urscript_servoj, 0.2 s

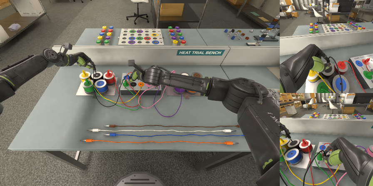R joints 73 21 -90 85 31 -45 109, 604 53 108, 15 60 -79, 98 -18 4, 2, tips 14 35 124, 16 59 125, 7 45 63, -10 43 56, -22 42 51. L joints 75 45 -83 56 116 -34 8, 684 275 133, 9 -61 -79, -100 -8 -5, 2, tips 15 -36 125, 16 -59 126, 6 -45 63, -10 -43 56, -22 -42 51. Torso joints 426. Base. Head 0 50. Camera 102 2 590, 64 0 -77, 0 -100 0
servoj([1.2712, 0.3603, -1.5769, 1.4832, 0.5341, -0.7892, 1.9107]) # right
rq_move(249) # right
set_thumb([0.014, 0.035, 0.124]) # right
set_index([0.016, 0.059, 0.125]) # right
set_middle([0.007, 0.045, 0.063]) # right
set_ring([-0.010, 0.043, 0.056]) # right
set_little([-0.022, 0.042, 0.051]) # right
servoj([1.3093, 0.7820, -1.4541, 0.9691, 2.0260, -0.5961, 0.1424]) # left
rq_move(251) # left
set_thumb([0.015, -0.036, 0.125]) # left
set_index([0.016, -0.059, 0.126]) # left
set_middle([0.006, -0.045, 0.063]) # left
set_ring([-0.010, -0.043, 0.056]) # left
set_little([-0.022, -0.042, 0.051]) # left
set_torso([0.426])
set_base([0.000, 0.000, 0.0000])
set_head([-0.0008, 0.8732])

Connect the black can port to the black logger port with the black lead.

servoj([1.2883, 0.3832, -1.5747, 1.4656, 0.5799, -0.7597, 1.8685]) # right
rq_move(255) # right
set_thumb([0.016, 0.045, 0.121]) # right
set_index([0.018, 0.050, 0.122]) # right
set_ring([-0.011, 0.043, 0.056]) # right
set_little([-0.021, 0.041, 0.052]) # right
rq_move(255) # left
set_thumb([0.016, -0.046, 0.122]) # left
set_index([0.017, -0.049, 0.122]) # left
set_ring([-0.011, -0.043, 0.056]) # left
set_base([0.000, 0.000, -0.0002])
